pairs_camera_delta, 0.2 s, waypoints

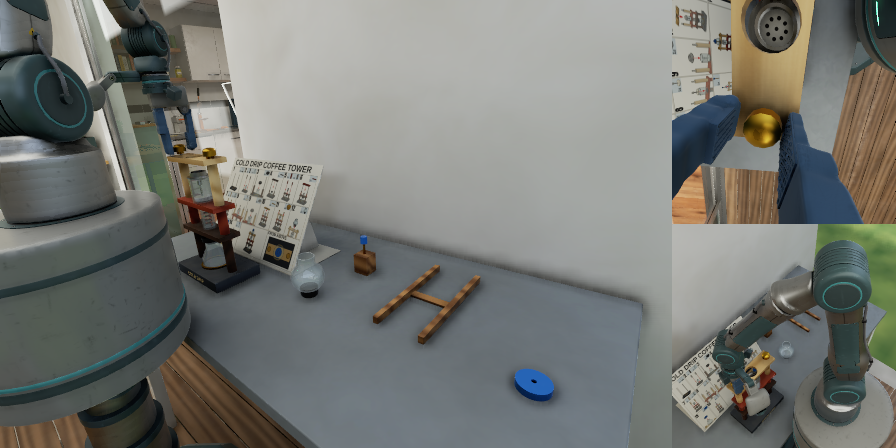R -418 -191 871, 7 93 35, -80 27 -53, 38. Base. Camera 423, -7 -94 -34

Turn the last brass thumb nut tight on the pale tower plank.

position x=+8 y=+1 z=-5 rotation rx=-2.8 ry=-27.5 rz=-10.4 | base forward=+0 left=+0 turn_left=+0.0
